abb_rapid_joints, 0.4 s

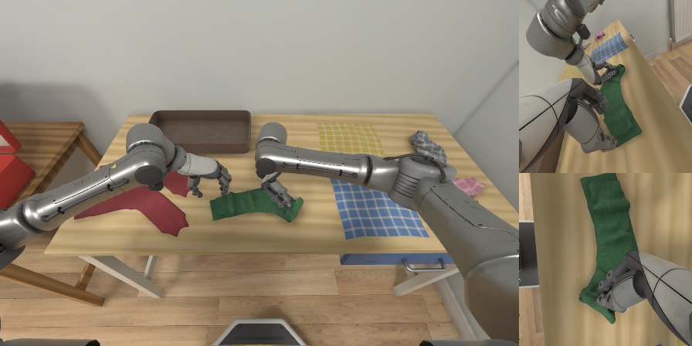R joints 57 29 -69 102 67 -101 28, 507 -84 860, -45 -59 -67, 41 53 -74, 0, tips 17 40 135, 25 53 136, 6 54 136, -11 51 132. L joints 32 53 -42 129 68 -67 -7, 507 145 926, 0 1 -100, -29 96 1, 52, tips 13 -17 134, 25 -85 136, 7 -85 135, -12 -85 131. Torso joints 773. Base. Head 0 50. Camera 133 2 1467, 64 0 -77, 0 -100 0
T_ROB_R: MoveAbsJ [56.7,28.7,-68.8,101.7,67.4,-100.6,27.8], vmax, fine, tool0;
T_ROB_R: g_MoveTo 0.0;
T_ROB_R: Set_thumb [16.7,39.7,135.1];
T_ROB_R: Set_index [25.3,53.5,135.5];
T_ROB_R: Set_middle [6.3,53.8,136.4];
T_ROB_R: Set_ring [-11.5,51.2,131.6];
T_ROB_L: MoveAbsJ [32.2,53.1,-41.8,128.8,67.5,-66.7,-7.0], vmax, fine, tool0;
T_ROB_L: g_MoveTo 51.8;
T_ROB_L: Set_thumb [13.1,-16.8,133.8];
T_ROB_L: Set_index [25.2,-84.8,135.7];
T_ROB_L: Set_middle [6.7,-84.8,135.5];
T_ROB_L: Set_ring [-11.7,-85.1,131.0];
Set_torso [773.0];
Set_base [0.0,0.0,0.0];
Set_head [0.1,50.1];

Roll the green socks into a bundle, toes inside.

T_ROB_R: MoveAbsJ [58.2,27.8,-70.4,99.8,69.0,-100.6,27.9], vmax, fine, tool0;
T_ROB_R: Set_thumb [18.6,57.2,129.1];
T_ROB_R: Set_index [23.1,44.7,131.8];
T_ROB_R: Set_middle [5.8,46.9,133.0];
T_ROB_L: MoveAbsJ [32.1,53.1,-41.8,128.7,67.5,-66.6,-7.0], vmax, fine, tool0;
T_ROB_L: g_MoveTo 51.7;
T_ROB_L: Set_thumb [12.9,-16.1,133.9];
T_ROB_L: Set_index [25.3,-84.0,135.2];
T_ROB_L: Set_middle [6.1,-84.2,135.0];
T_ROB_L: Set_ring [-11.7,-84.7,131.7];
Set_base [-0.1,0.0,0.0];
